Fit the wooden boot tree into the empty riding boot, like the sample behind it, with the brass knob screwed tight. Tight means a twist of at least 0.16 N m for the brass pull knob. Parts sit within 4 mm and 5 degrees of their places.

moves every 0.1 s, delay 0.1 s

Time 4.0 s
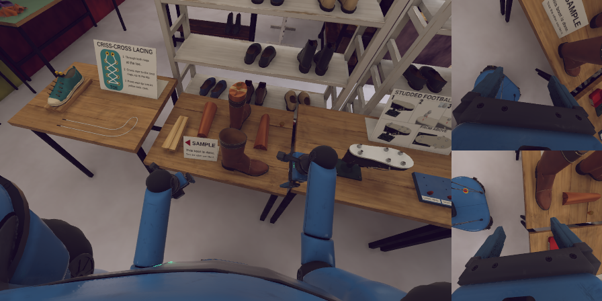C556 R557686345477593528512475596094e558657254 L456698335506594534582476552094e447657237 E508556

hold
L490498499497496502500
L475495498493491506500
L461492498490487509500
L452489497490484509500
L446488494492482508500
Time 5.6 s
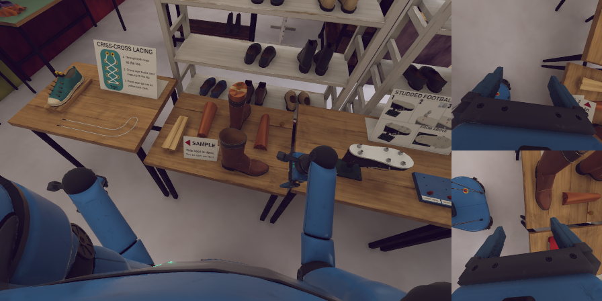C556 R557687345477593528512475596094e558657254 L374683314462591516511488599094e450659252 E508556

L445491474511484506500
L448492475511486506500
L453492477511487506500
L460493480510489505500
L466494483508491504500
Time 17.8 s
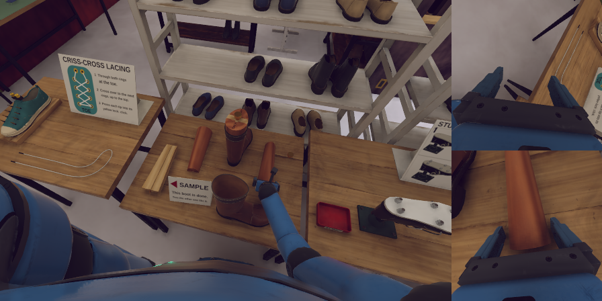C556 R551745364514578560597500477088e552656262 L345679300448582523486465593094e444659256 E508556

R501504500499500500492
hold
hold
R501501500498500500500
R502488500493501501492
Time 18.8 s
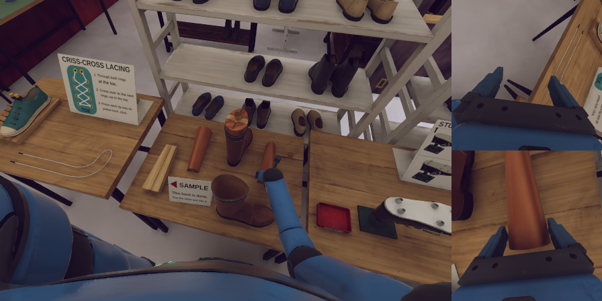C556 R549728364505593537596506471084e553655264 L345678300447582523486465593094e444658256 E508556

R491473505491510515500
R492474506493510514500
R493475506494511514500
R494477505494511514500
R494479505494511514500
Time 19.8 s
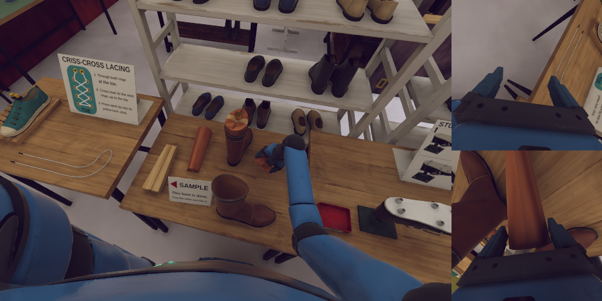C556 R543705369468592522563538432084e557650276 L345678300447582523486465593094e444658256 E508556

R501484505496514512500
R502486505496514512500
R502487505497514512500
R503487505497514511500
R504488505496515511500
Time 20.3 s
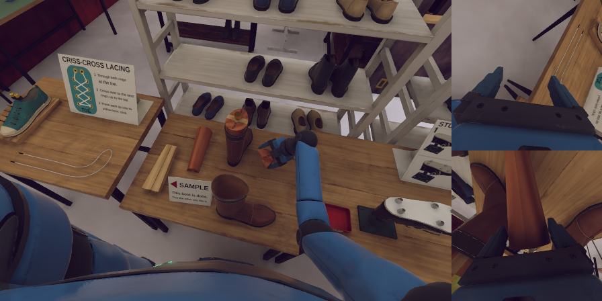C556 R544697372454585527533544416084e560650277 L345678300447582523486465593094e444658256 E508556

R506489505497515511500
R506490504497515511500
R507490505497515511500
R508491505497515511500
R509492505497516510500
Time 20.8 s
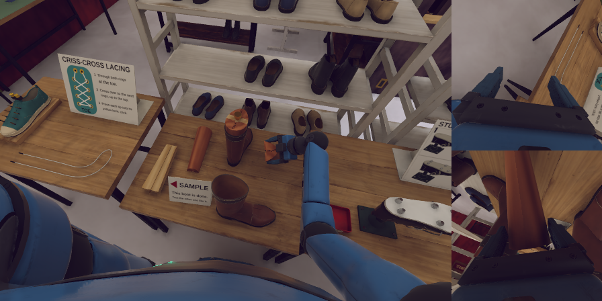C556 R547692375446576536498541409084e563650275 L345678300447582523486465593094e444658256 E508556

R510493505497516510500
R510493506497516510500
R511494506496516509500
R512495507496516509500
R513496508497516509500
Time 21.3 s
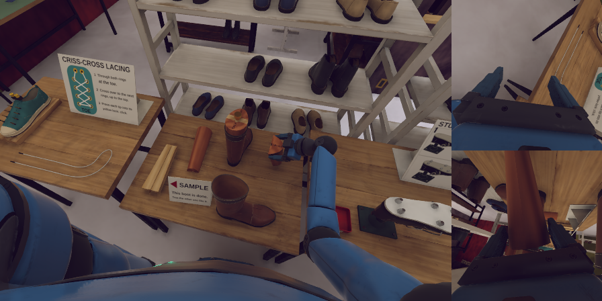C556 R553688378446569548463532413084e564651272 L345678300447582523486465593094e444658256 E508556

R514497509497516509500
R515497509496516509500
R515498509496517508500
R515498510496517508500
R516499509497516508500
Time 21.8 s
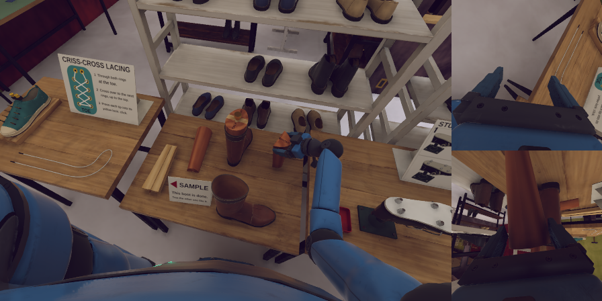C556 R561687383452563561433518428084e566651272 L345678300447582523486465593094e444658256 E508556

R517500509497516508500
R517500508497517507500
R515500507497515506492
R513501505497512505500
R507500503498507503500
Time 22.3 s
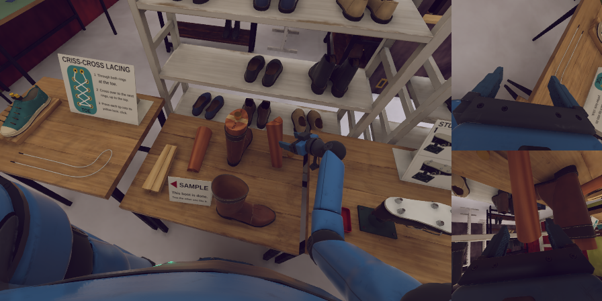C556 R570687388462561569413503450076e566651272 L345678300447582523486465593094e444658256 E508556

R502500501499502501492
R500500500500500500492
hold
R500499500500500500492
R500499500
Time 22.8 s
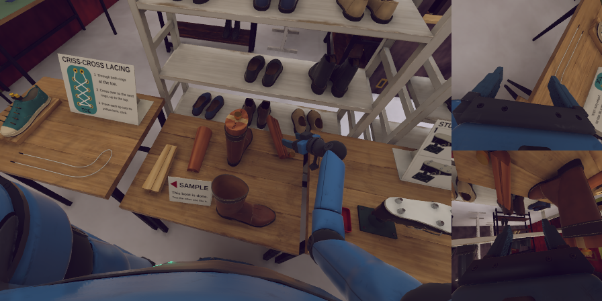C556 R571687388464562570411500454056e566651272 L345678300447582523486465593094e444658256 E508556

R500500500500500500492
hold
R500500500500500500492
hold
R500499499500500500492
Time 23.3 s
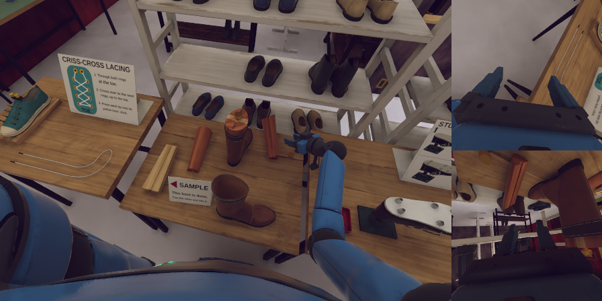C556 R571687388464562570411500454038e566651272 L345678300447582523486465593094e444658256 E508556

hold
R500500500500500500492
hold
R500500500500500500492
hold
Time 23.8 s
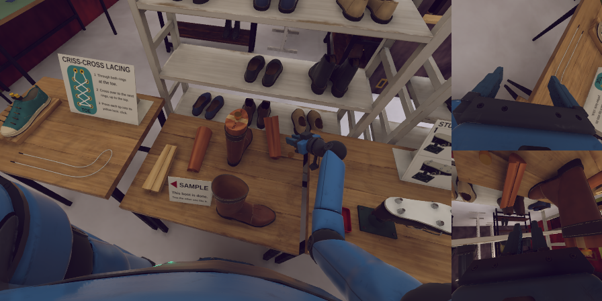C556 R571687388464562570411500454016e566651272 L345678300447582523486465593094e444658256 E508556

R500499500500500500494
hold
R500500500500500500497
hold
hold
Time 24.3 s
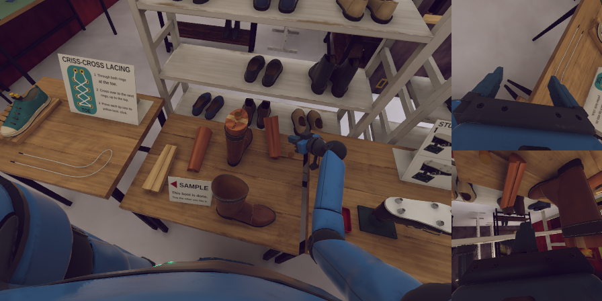C556 R571687388464562570411500454000e566651272 L345678300447582523486465593094e444658256 E508556

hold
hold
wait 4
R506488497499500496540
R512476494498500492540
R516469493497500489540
